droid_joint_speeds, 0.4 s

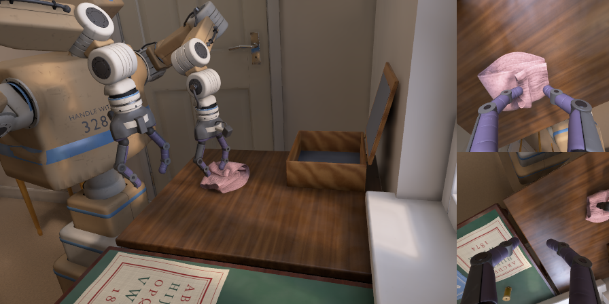R joints 139 25 -111 119 -66 29 115, 359 -172 150, 7 6 -100, 36 93 8, 46, tips 0 -31 146, 0 31 146. L joints 122 -1 -113 94 -64 24 -105, 381 59 55, 0 0 -100, -36 -93 0, 33, tips 0 25 146, 0 -25 147. Torso joints 332. Base. Camera 816 -663 457, -43 81 -39, 90 43 -10

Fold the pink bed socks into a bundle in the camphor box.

[0.01, 0.00, 0.00, 0.00, 0.00, 0.01, 0.00, 0.64, 0.000, 0.000, 0.000, 0.000, 0.000, 0.000, 0.22, 0.00, 0.03, -0.01, -0.01, 0.22, 0.03, 0.25, 0.000, 0.091, 0.000, 0.000, -0.093, 0.000, -0.003, 0.000, 0.000, 0.000]
